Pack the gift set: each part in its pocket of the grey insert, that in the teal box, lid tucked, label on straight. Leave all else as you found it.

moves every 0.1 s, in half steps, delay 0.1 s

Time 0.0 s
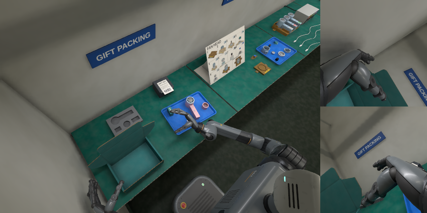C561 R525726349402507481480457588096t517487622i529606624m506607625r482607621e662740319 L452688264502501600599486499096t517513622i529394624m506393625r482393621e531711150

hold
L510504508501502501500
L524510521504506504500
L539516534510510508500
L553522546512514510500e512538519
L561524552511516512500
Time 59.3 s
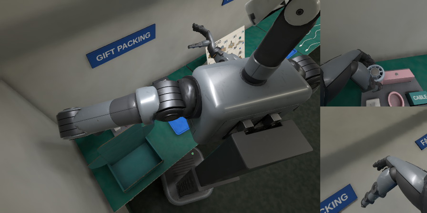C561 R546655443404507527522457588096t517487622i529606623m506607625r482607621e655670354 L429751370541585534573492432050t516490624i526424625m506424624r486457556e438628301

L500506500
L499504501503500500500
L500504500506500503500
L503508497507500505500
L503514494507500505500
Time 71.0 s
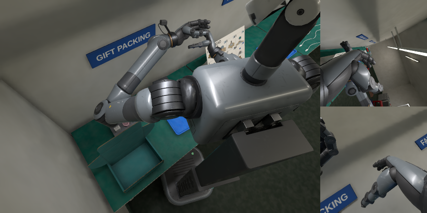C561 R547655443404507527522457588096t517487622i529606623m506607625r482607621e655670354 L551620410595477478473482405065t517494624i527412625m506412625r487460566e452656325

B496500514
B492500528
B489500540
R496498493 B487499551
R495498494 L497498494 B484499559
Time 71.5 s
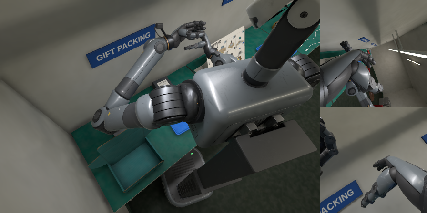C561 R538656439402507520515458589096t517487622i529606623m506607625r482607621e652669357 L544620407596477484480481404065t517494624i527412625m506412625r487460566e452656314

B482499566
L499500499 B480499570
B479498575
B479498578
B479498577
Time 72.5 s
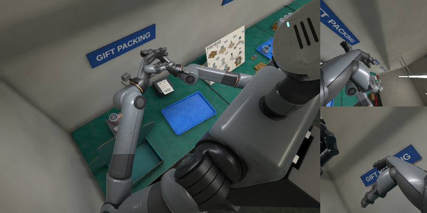C561 R487655390405507470470457585096t517487622i529606623m506607625r482607621e625670376 L508620365592477533529482406065t517494624i527412625m506412625r487460566e475656237

R500500503 L500500503 B490499537
B493499526
R501502504 L501500504 B496499514
R503502506 L503500506
hold
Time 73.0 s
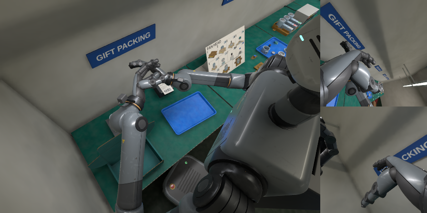C561 R478655371410507456458457580096t517487622i529606623m506607625r482607621e617670378 L503620350585477547543482412065t517494624i527412625m506412625r487460566e487656221

hold
hold
hold
hold
hold
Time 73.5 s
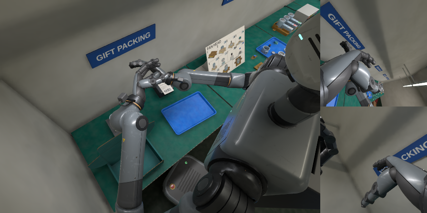C561 R478656372410507456458457580096t517487622i529606623m506607625r482607621e618670378 L503620351585477547543482412065t517494624i527412625m506412625r487460566e486656222

hold
B500500500
R500508500e500508500 L500508500e500508500
R500522500e500522500 L500522500e500522500
R500536500e500534500 L500536500e500536500
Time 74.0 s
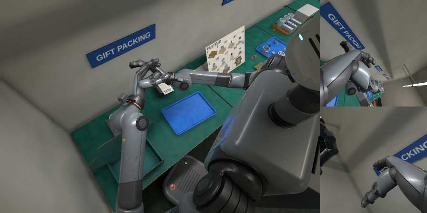C561 R478656372410507456458457580096t517487622i529606623m506607625r482607621e618670378 L503621351585477547543482412065t517494624i527412625m506412625r487460566e486657222

R500548500e500538503 L500548500e504544499
R500550500e500538503 L500550500e504546499
R500546500e500540503 L500546500e503544500
R500542500e500542500 L500542500e500542500
R500538500e499542499 L500538500e499540501
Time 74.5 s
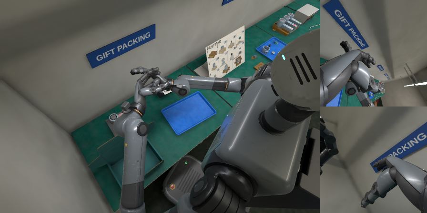C561 R478668372410507456458457580096t517487622i529606623m506607625r482607621e618680379 L503633351585477547543482412065t517494624i527412625m506412625r487460566e487668221

R500538500e500540500 L500538500e500540500
R500536500e500540500 L500536500e499538499
R500528500e500542497 L500528500e493534501
Re500528494
hold
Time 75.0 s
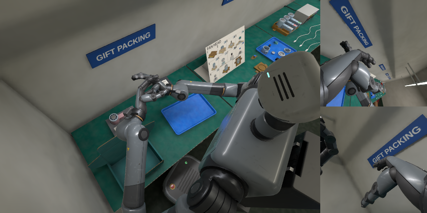C561 R478678372410507456458457580096t517487622i529606623m506607625r482607621e617692379 L503643351585477547543482412065t517494624i527412625m506412625r487460566e487679222

hold
hold
hold
hold
Lt516493501i501491498m500496500r500500502
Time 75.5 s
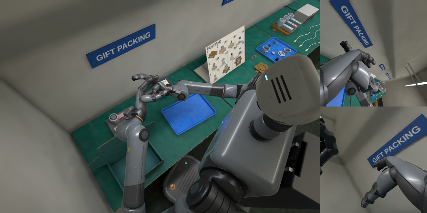C561 R478678372410507456458457580096t517487622i529606623m506607625r482607621e618693378 L503643351585477547543482412065t517494624i527412625m506412625r487460566e486679222

Lt544469494i502478495m500484500r500501516
Lt555444478i504461485m500456493r499474547
Lt538427460i505456475m500447483r494424546
Lt502430456i503471480m500458481r492403517
Lt484454470i502485487m500480486r492420483
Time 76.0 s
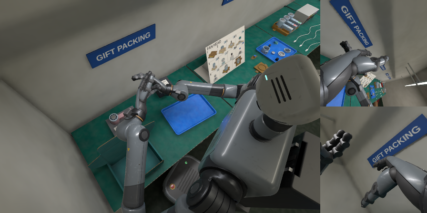C561 R478679372410507456458457580096t517487622i529606623m506607625r482607621e618693378 L503643351585477547543482412050t578432596i532368607m506363615r484415621e486679222

Lt485479487i501493493m500491491
Lt495495497m500494494r499488489
Lt495496498i500498498r500497497
Rt517509502i501507497m500503500r500501500 Lt495497499r500499499
Rt548538497i502518491m500516497r499508497 Lr500499499
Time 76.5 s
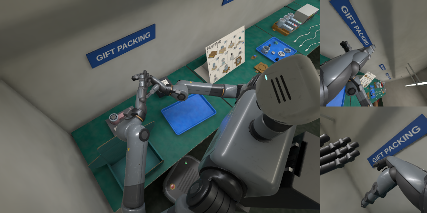C561 R478679372410507456458457580096t517487622i529606623m506607625r482607621e618693378 L503643351585477547543482412030t561398574i533357596m506347602r478357597e486679222

Rt560568480i503530480m500532489r498520491 Lt499500500
Rt539588460i503529477m500532485r497525486 Lt501500500
Rt498583454i502518484m500528481r497526482 Lt499500500
Rt479554469i501506493r498517486
Ri500504496m500509491r499510490
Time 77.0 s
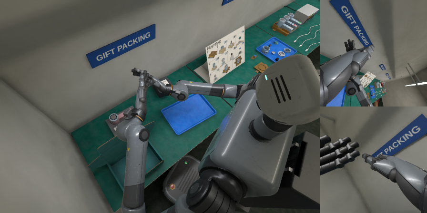C561 R478679372410507456458457580038t576589581i533640600m506647607r479637605e617693378 L503643351585477547543482412029t559397574i533357597m506347601r478356597e486679222

Rr499505495
R499502499t494503499 L499500499
R486512499493500495500i500501498 L494500497494506503500
R472526501485498492500t499501500i500501498 L487502495488512508500
R459538502478498488500 L480502493483518510500
